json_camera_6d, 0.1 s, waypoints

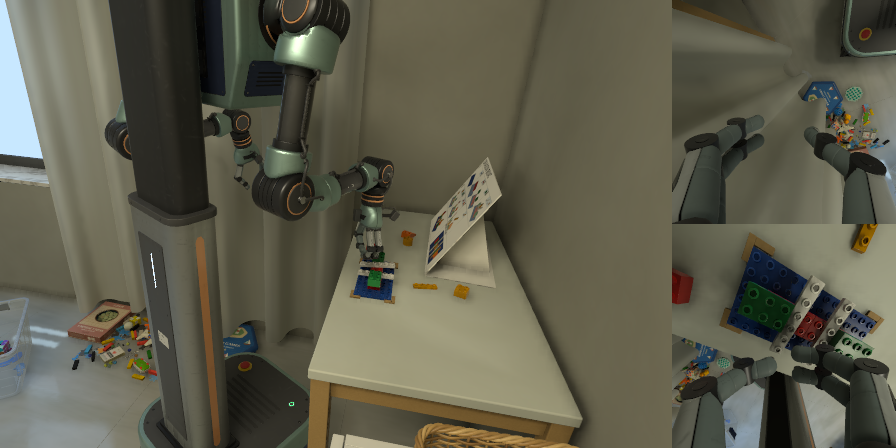R 78 87 1092, -10 94 31, 34 33 -88, 14, tips 0 -16 130, 12 15 131, -12 15 130. L -284 -149 1389, 10 74 67, -72 51 -46, 43, tips 0 31 145, 12 -30 147, -12 -30 147. Base. Camera 569, 6 -92 -40
{"right": {"position": [0.078, 0.087, 1.092], "rotation": [0.934, -0.016, 0.357, 0.342, 0.330, -0.880], "gripper": 0.014, "thumb": [0.000, -0.016, 0.130], "index": [0.012, 0.015, 0.131], "middle": [-0.012, 0.015, 0.130]}, "left": {"position": [-0.284, -0.149, 1.389], "rotation": [0.682, 0.437, -0.587, -0.724, 0.514, -0.459], "gripper": 0.043, "thumb": [0.000, 0.031, 0.145], "index": [0.012, -0.030, 0.147], "middle": [-0.012, -0.030, 0.147]}, "base": [0.000, 0.000, 0.000]}

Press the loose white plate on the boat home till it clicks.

{"right": {"position": [0.084, 0.087, 1.088], "rotation": [0.713, -0.138, 0.687, 0.694, 0.281, -0.663], "gripper": 0.013, "thumb": [0.000, -0.016, 0.130], "index": [0.012, 0.014, 0.131], "middle": [-0.012, 0.015, 0.131]}, "left": {"position": [-0.284, -0.149, 1.389], "rotation": [0.682, 0.437, -0.587, -0.724, 0.515, -0.459], "gripper": 0.043, "thumb": [0.000, 0.031, 0.145], "index": [0.012, -0.029, 0.146], "middle": [-0.012, -0.030, 0.146]}, "base": [0.000, 0.000, 0.000]}
